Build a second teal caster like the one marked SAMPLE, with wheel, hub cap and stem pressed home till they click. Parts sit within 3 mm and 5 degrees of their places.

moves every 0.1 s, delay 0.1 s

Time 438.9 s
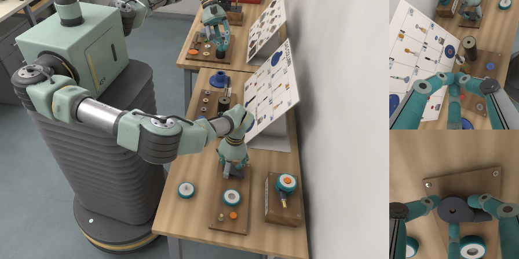C546 R535700390500600500563500423046t500469647i526515647m473516647e482617349 L529632479530574440414494449000t500508647i506497648m493497647e479615571

Rt500499500i495498500 Li495503497
Rt500506498i493496497m508495497 Lt500496498
Rt500520493i478488489m524486489
Rt500531486i466481477m536479477
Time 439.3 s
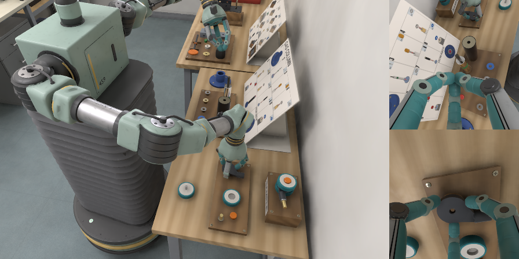C546 R535700389500600500563500423042t500470646i523513646m474515647e482617349 L529632479530574440414494449000t500508647i506497647m493497647e479615571

Rt500533483i463479473m539477472
R498496499i463479473
R499485499
R498473499500498500500
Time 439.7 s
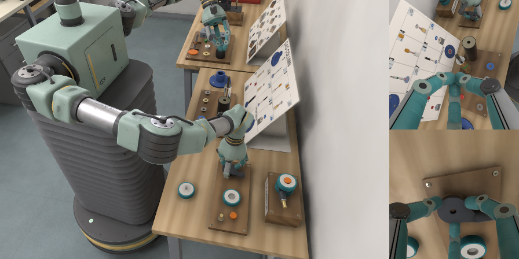C546 R535699389500600500563500423040t500472646i523513646m476515646e482616349 L529632479530574440414494449000t500508647i506497647m493497647e479615571

R495467498500491500500
R490468496500481500500
R485477492500467500500 Lm505503497
R480485490500455500500
